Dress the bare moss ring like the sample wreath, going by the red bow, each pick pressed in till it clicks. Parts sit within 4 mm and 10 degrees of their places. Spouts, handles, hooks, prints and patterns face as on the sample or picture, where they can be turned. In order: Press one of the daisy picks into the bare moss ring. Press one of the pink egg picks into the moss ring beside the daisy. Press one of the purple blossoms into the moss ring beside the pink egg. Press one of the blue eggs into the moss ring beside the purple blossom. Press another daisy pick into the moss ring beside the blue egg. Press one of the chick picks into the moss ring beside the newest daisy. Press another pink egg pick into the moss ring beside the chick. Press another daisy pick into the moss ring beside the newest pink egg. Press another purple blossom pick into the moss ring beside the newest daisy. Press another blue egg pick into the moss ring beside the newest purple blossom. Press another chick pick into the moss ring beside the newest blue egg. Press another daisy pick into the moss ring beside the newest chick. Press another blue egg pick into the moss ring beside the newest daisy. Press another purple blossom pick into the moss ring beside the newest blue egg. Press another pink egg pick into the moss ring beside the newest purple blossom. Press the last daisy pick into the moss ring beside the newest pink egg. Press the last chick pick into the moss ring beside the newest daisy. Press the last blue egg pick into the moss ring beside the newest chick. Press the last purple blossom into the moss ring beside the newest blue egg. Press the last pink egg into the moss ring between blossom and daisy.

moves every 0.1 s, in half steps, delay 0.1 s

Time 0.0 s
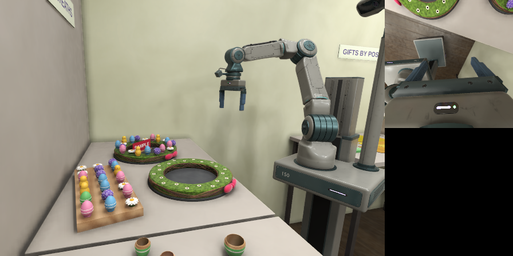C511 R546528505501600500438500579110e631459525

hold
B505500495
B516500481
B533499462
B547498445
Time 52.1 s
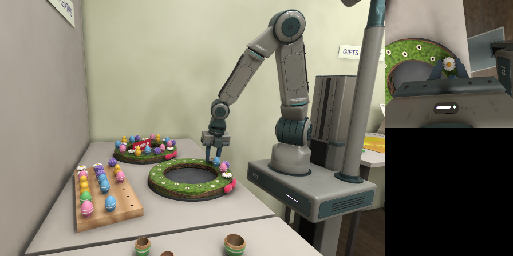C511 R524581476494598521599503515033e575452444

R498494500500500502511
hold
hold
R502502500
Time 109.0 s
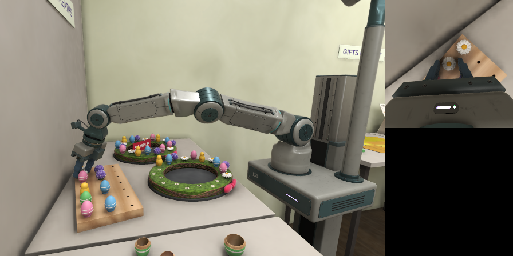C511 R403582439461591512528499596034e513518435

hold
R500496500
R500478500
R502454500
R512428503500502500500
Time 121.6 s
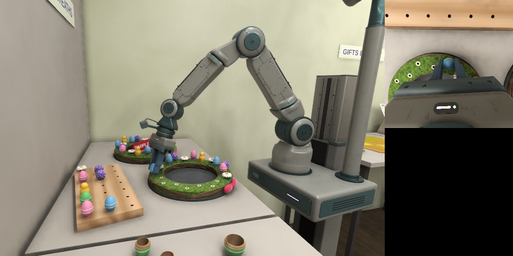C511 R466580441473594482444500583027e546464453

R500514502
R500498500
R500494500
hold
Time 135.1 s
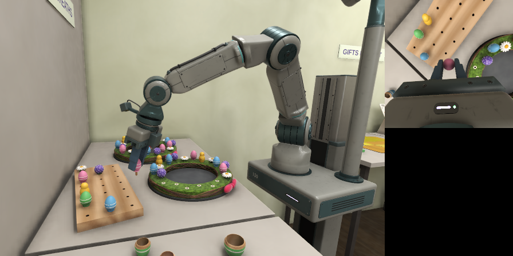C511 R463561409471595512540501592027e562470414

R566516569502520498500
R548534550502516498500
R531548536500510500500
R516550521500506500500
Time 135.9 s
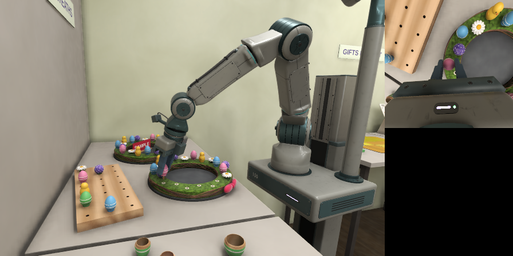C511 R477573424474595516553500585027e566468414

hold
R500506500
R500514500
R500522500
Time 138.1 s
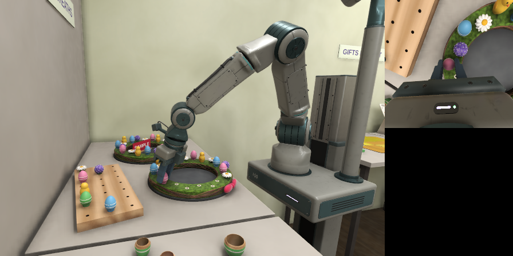C511 R477580424474595516552501585027e563470413

hold
hold
R502500500500500498500
R500498502
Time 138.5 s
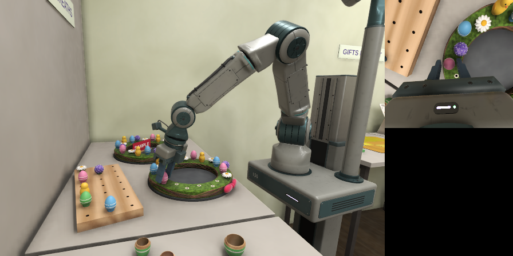C511 R477579424473595516552500585038e563470412

R500478502
R500456500
R496444500500498502500
R486448503500496502509
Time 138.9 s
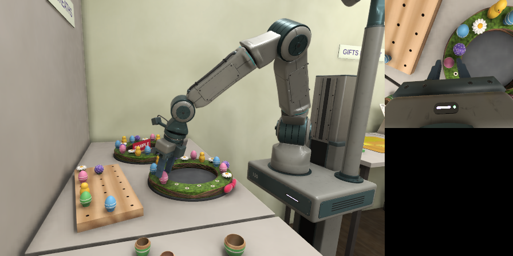C511 R477572424473595516552500585038e566467415

R465470511502492502500
R441490519502488504500
R420502526504484506500
R406500531502482506500
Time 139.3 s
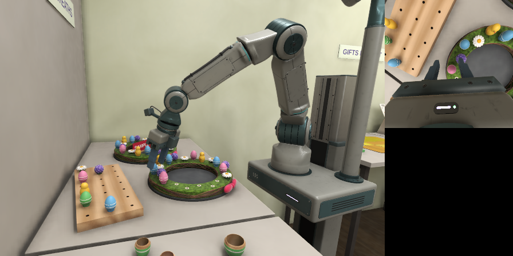C511 R469568426471594515546500589047e563468417

R400500534502482506500
R398500534503482508500
R398500532503482508500
R400500532503482508500
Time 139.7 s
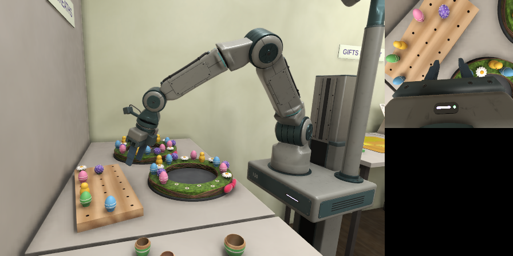C511 R448568433465593514535499594047e550473421

R400500534501482508500
R400500532501480508500
R398500532501480508500
R398500532501482508500
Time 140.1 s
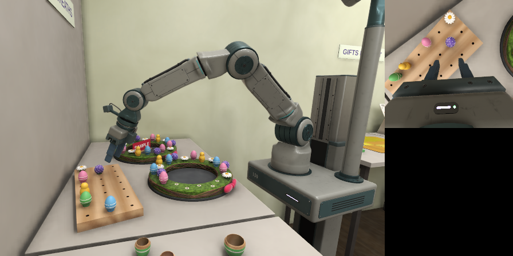C511 R425568441458591509520500598047e532484431

R400500532501482510500
R402500532501482510500
R410506529501482508500
R420514526500484506500
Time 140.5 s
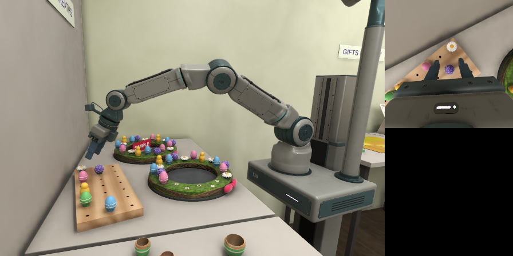C511 R408568447453588505509499600047e522494439

R441518519500488506500
R463520511
R484512503
R496504500500498502500
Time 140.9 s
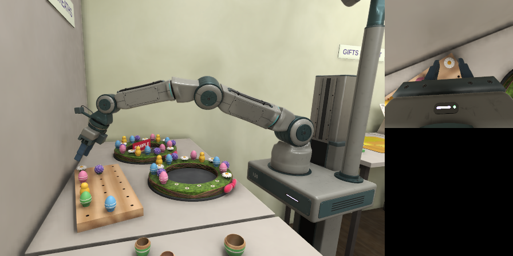C511 R397571451451587502502499600047e513508447

R500498500
hold
R500506500
R500530500
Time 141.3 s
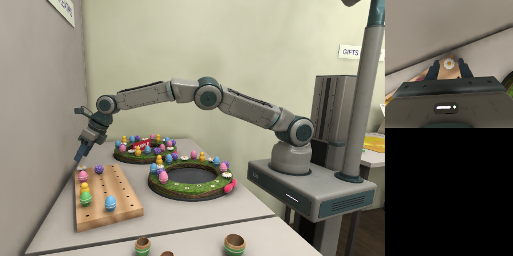C511 R397572451450587501502499600047e513508447

R500554498
R500558500
R500540500
R500518500
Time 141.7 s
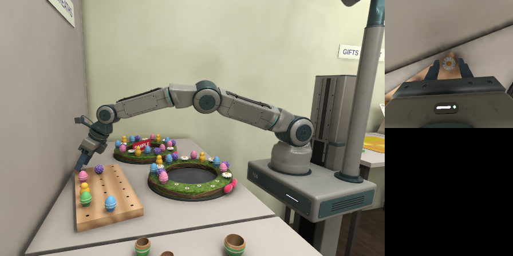C511 R397581451450587501501499600047e512511447

R500506500
hold
R500498500500500500473
R500500500
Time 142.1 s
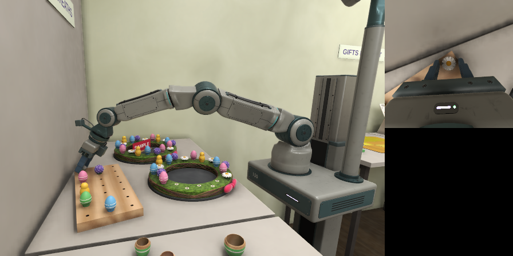C511 R397582451450587501502499600047e512512447

hold
hold
R500496500
R500478500
R502454500
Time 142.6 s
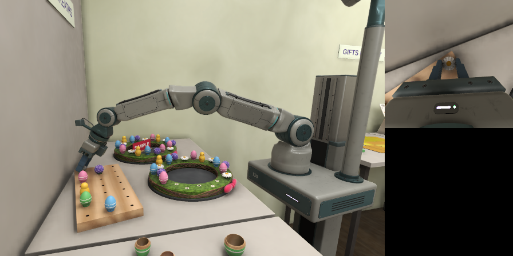C511 R397582450450587501502499600033e512512447

R512428497e517460491
R525416492e529438482
R553424482
R578444476
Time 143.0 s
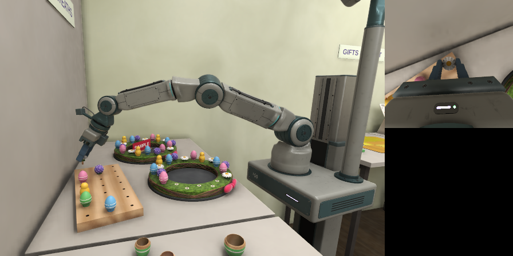C511 R399570450450587501502499600033e515504445

R596472470
R604490468
R608500467
R610500469
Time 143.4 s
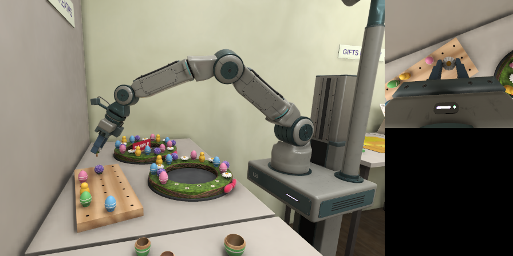C511 R419562443449586501501499600033e534479437

R610500469
R610502467
R608502465
R608500467
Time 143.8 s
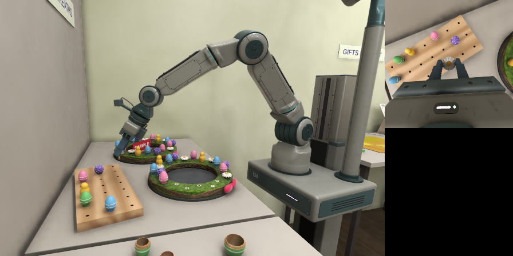C511 R439562437449586501501500600033e546469435

R608500467
R608500467
R608500467
R606502468
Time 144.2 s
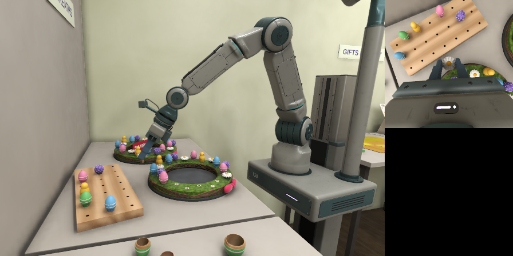C511 R461562430450586501502500600033e562460432

R600508470
R590516473
R569534479
R545548484
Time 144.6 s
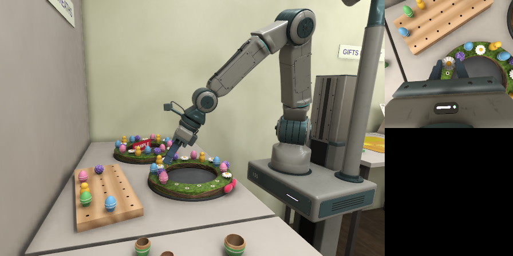C511 R484564423450586501502500600033e579455429

R521552492
R508540497
R502522502
hold
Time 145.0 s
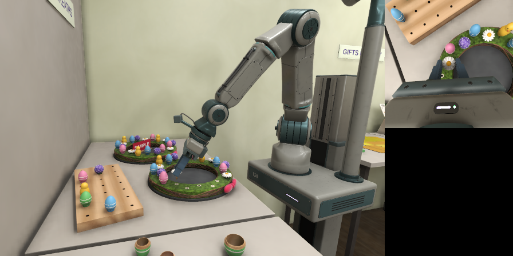C511 R488573422450587502502499600033e576457426

hold
R500498500
R500500500
R500506500
R500512500
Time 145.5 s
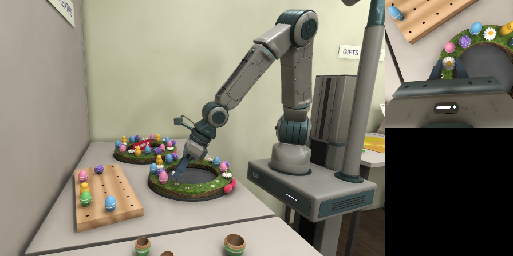C511 R488574422450587501502499600033e575457426

R500520500
R500522500
R500516500
hold
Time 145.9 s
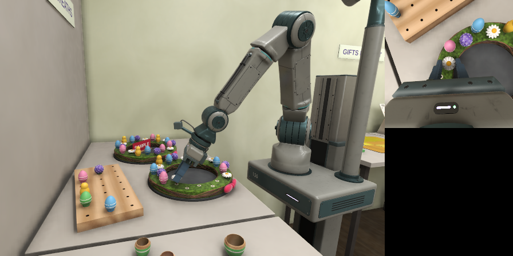C511 R488578422450587501502499600033e573459425

hold
hold
R500510500
R500522500
R500528500
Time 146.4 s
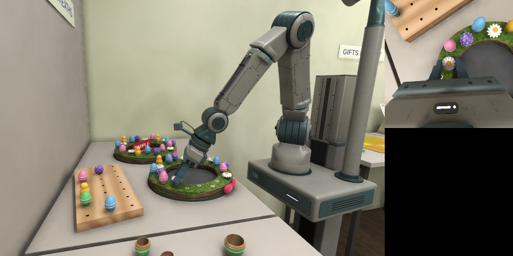C511 R488579422450587501502499600033e571460425

R500528500
R500530500
hold
hold
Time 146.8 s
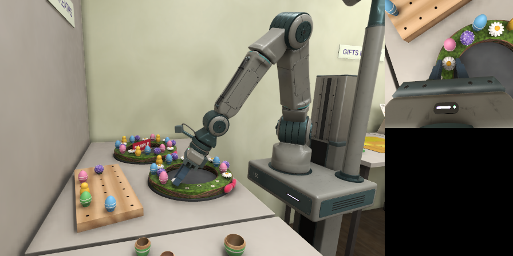C511 R488580422448585501502500600033e570460424

R502512500
R502498500
R502494500
hold
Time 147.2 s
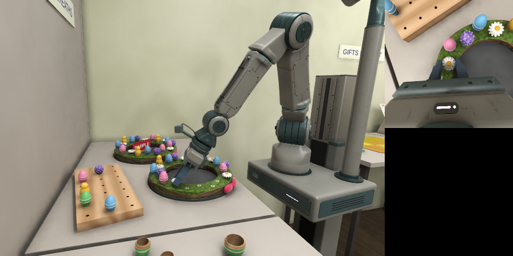C511 R488580422449586501502499600033e571460425

hold
R500494500500500500511
hold
hold
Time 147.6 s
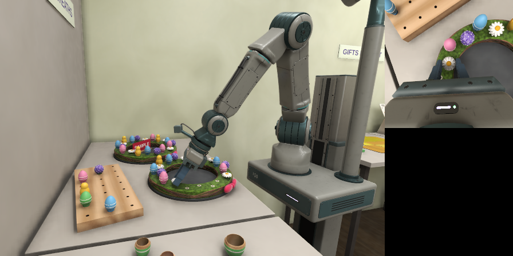C511 R488580422449586501502500600044e571460425

hold
R500498500
R500478502
R500454500
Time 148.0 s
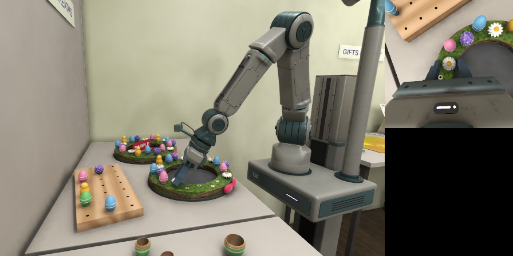C511 R488579422450586501502499600044e572459425

R496442498500500498500
R486446495500502498495
R461466489500504496500
R436486481500506494500
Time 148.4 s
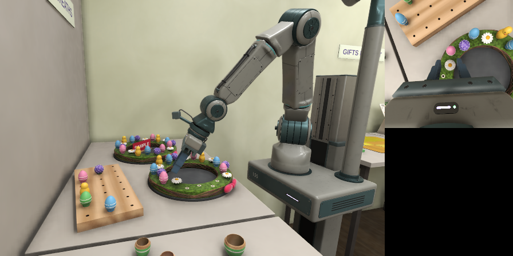C511 R486568421451587501502500600039e578456427

R410500475501508490500e439540461
R395502470501508490500e426552456
R391502466499508490500e419558460
R389500469497508492500e417562468
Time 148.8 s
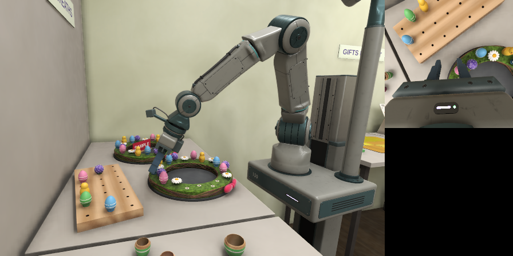C511 R468568416457590504508499600039e567463421

R389502469497508492500
R389502467497508492500
R387500467497508492500
R389500469497508492500
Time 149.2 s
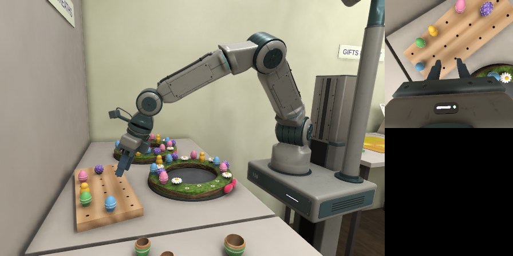C511 R445568409463593506514499599039e550477415

R399506470497506492500
R412512473498506494500
R434516481498504496500
R459518487500502498500
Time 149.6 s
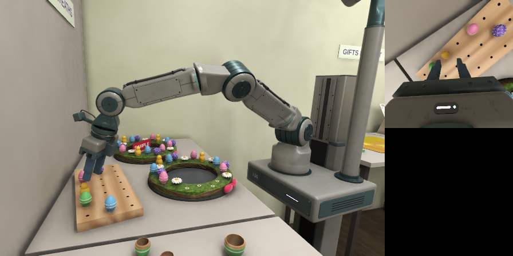C511 R425570404469595507519499598039e531498416

R481510493
hold
R498498500498500500500
R500498500
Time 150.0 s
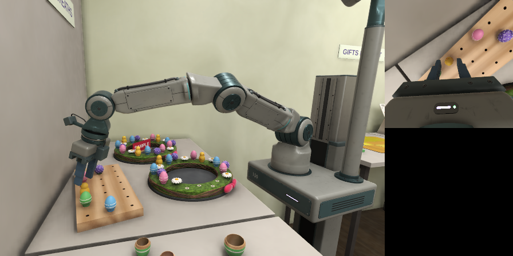C511 R422572403470595507519499598039e525507418

hold
hold
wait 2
R500498500
hold
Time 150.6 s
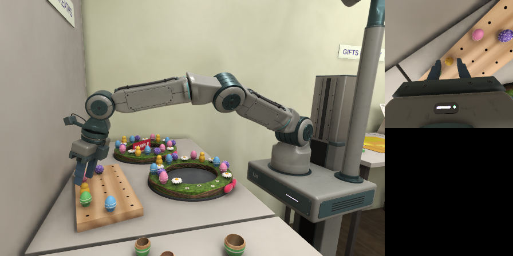C511 R422572403470595506520500598039e525506418

hold
hold
R498528500
R498554500
R500560502
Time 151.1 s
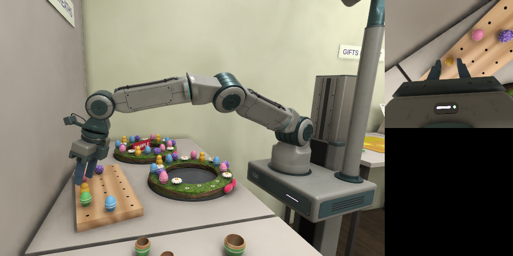C511 R421575403470595506519500598039e524508418

R500540500
R500518500
R500508500
hold
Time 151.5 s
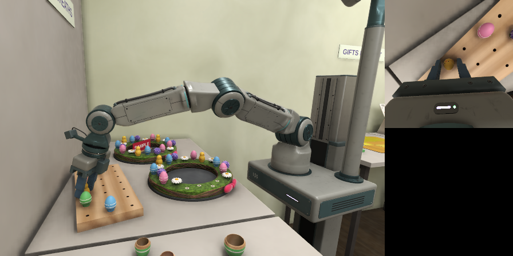C511 R421582403470595506519500598039e524510417

R502500500500500500474
hold
R500500500
hold
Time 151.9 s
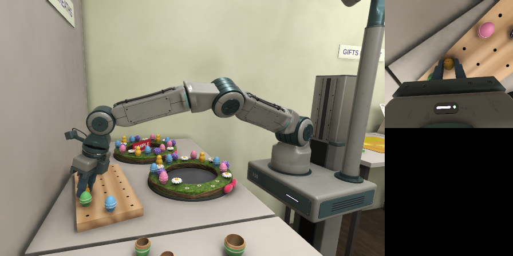C511 R421582403470595506519500598025e524510417

R500496500
R500478500
R500454500
R504428502500492502500
R510414503500484500500
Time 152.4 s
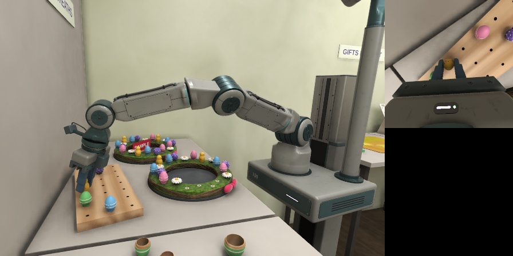C511 R422574403470595506518500598025e525506418

R522422502500472500500
R533444505500464500500
R541470505500460500500
R545488507500460500500e537438511
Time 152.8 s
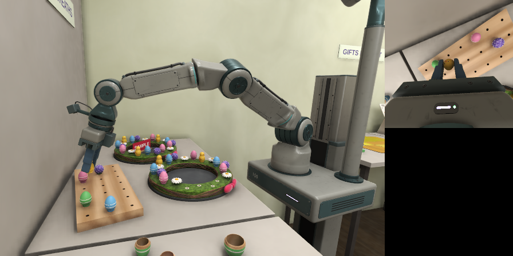C511 R428562404469595498495500600025e531492421

R545500507500460500500
R545500508500460500500
R545498508500460500500
R545498508502458498500
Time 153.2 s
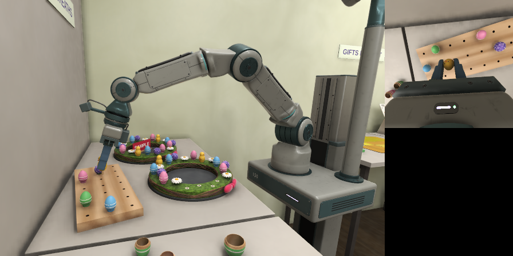C511 R436562405470595491470500595025e536484424

R547500506502458498500
R545500507500460500500
R545500508498460500500
R545498508500460500500
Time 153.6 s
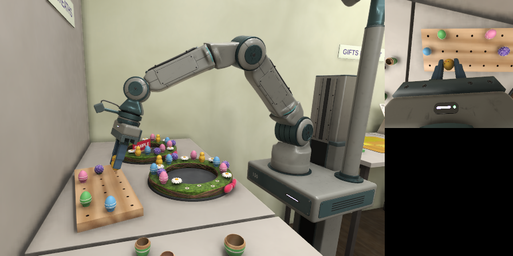C511 R445562406474595483444500583025e541476430

R547500506500460498500
R547500506500460500500
R545500508500458500500
R545498508500458500500
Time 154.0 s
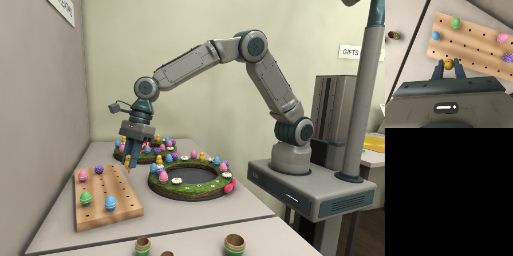C511 R455562407480595476422500563025e544470437

R545500507500460498500
R547500506500460498500
R547500508500460500500
R545498508500458500500
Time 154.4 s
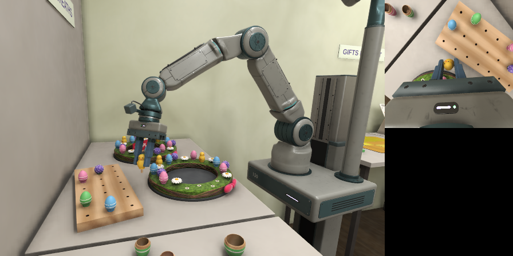C511 R464562409489595471407500538025e546466443

R545500508500458500500
R547500506500460498500
R547500506500460500500
R547500508500460500500e515490507
